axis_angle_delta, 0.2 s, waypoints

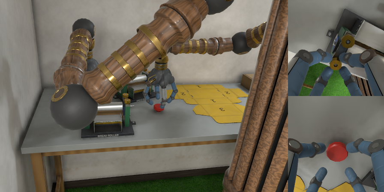R 520 136 59, 7 -10 -99, 98 -17 8, 68, tips 0 -43 179, 44 0 179, 0 44 179, -44 0 179. L 444 511 142, 0 0 -100, 86 -50 0, 28, tips 0 23 179, 24 0 179, 0 -24 179, -23 0 179. Base. Camera -489 649 594, 84 -35 -41, -36 -93 6

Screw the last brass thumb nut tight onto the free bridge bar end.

right gripper: 6.8; thumb: 0.0 0.0 0.0; index: 0.0 0.0 0.0; middle: 0.0 0.0 0.0; ring: 0.0 0.0 0.0
left position: 0.0 0.1 0.0; rotation: 0.00 0.01 -1.00 8.9; gripper: 1.9; thumb: 0.0 -0.5 0.0; index: -0.5 0.0 0.0; middle: 0.0 0.5 0.0; ring: 0.5 0.0 0.0
base: 0.0 0.0 0.0
